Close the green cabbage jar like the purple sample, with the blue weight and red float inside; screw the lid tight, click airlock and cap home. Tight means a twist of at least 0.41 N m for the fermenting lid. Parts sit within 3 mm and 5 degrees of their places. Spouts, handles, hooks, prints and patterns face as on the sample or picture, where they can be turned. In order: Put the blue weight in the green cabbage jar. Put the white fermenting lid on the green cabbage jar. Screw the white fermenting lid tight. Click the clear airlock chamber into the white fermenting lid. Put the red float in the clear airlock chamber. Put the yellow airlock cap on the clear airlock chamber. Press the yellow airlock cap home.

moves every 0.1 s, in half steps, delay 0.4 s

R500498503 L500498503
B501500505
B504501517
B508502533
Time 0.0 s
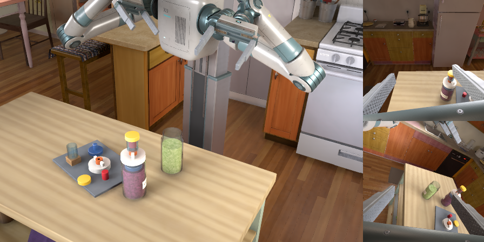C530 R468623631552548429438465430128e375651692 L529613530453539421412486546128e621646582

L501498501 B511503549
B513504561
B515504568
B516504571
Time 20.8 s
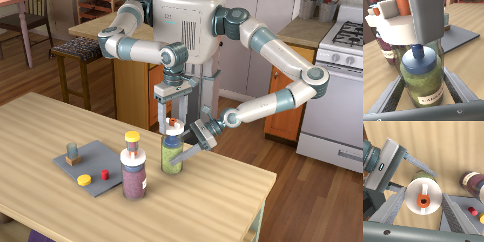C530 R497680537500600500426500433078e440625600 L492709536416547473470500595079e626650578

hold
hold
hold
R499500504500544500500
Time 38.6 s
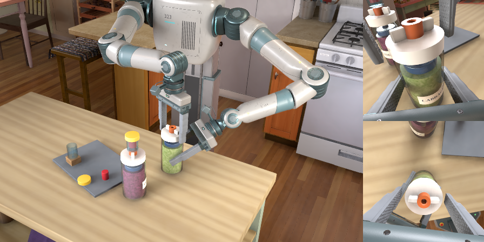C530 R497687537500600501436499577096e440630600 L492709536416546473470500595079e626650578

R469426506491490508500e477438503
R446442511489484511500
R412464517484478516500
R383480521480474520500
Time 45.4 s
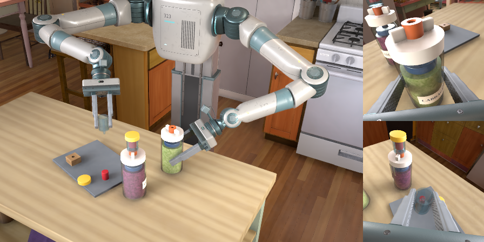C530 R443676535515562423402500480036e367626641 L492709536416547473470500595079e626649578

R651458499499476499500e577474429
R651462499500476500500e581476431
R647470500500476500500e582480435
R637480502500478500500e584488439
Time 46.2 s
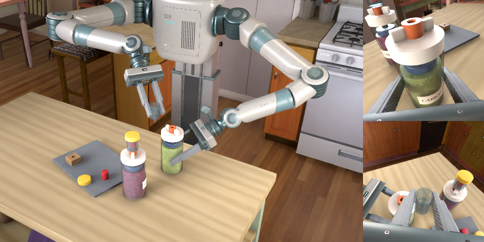C530 R491664534535562430411500455036e390617619 L492709536416547473470500595079e626650578

hold
hold
hold
hold
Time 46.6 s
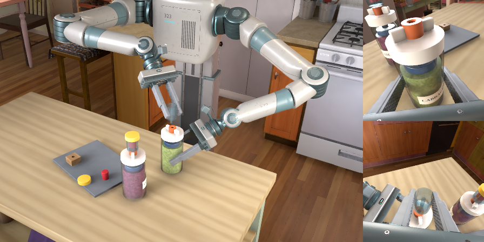C530 R499665533539562432413500450036e395618615 L492709536416547473470500595079e626649578

R499510504501500501500
R499522501
R499532501
R499534501
R499532501
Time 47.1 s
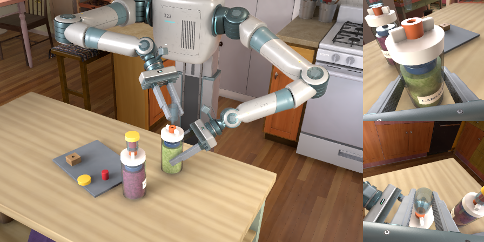C530 R499665533539562432413500450036e396618615 L492709536416547473470500595079e626649578

R499528504
R499520504
hold
hold
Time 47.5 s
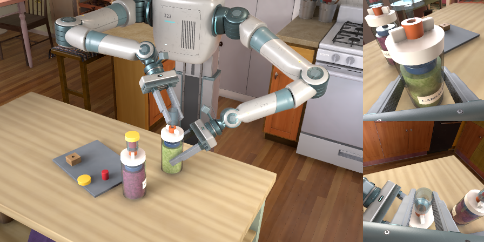C530 R499671533539562432413500450036e396622615 L492709536416547473470500595079e626649578

hold
hold
hold
R499514501e506506497
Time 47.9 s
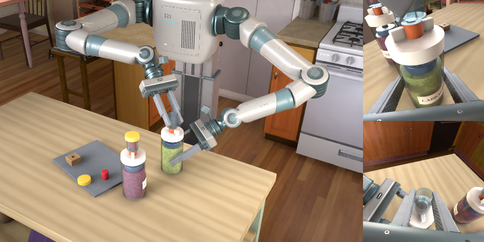C530 R499673533539562432413500450036e396624615 L492709536416547473470500595079e626649578

R499530501e500518500
R499544501e504530499
R499554501501502499500e501544501
R499556501503502500500e503536500
Re501540501
hold
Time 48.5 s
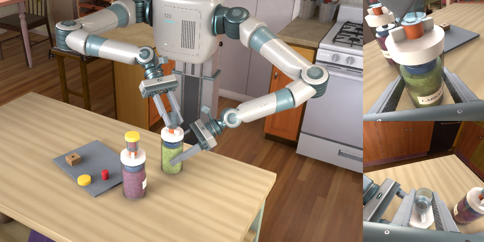C530 R499673533540561431414500450036e396625615 L492709536416547473470500595079e626649578

hold
hold
R499540501
R499524501
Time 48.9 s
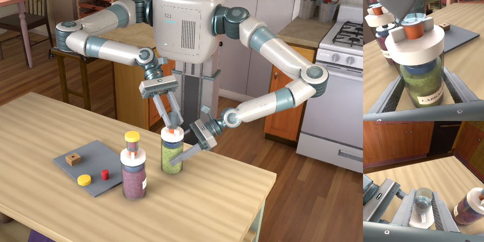C530 R499673533540559430413500450036e395626615 L492709536416547473470500595079e625649578

R499508501508500503500e508484494
R497496503e508474494
R497492503
hold
hold
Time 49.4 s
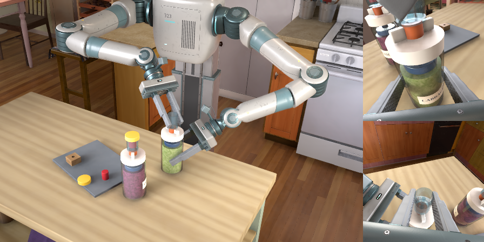C530 R499673533540560431413500450036e395626615 L492709536416547473470500595079e626650578

hold
L500504503
hold
R499492507504500501520
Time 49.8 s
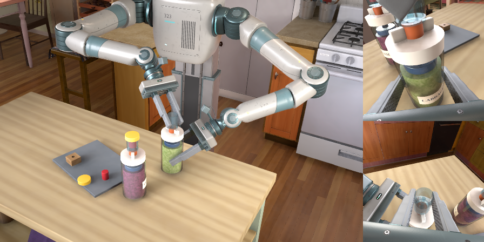C530 R499673533540561431413500450036e395625615 L492709536416547474470499595079e626649578

hold
hold
hold
R497500503
R489486517
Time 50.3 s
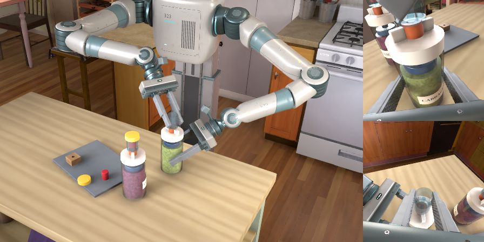C530 R499672533540561432413500450056e395624615 L492709536416547473470500595079e626649578

R479470535
R467452555
R462444566500502500500e458458531
R455452559500504500500
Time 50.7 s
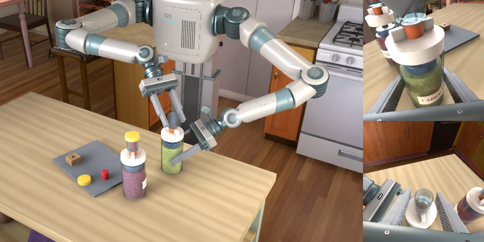C530 R499672533539562432413501450056e395623615 L492709536416547473470500595079e626649578

R449468545500506500500
R431494524500510500500
R412518505500514500500e452516539
R395544491500518500500e448536544
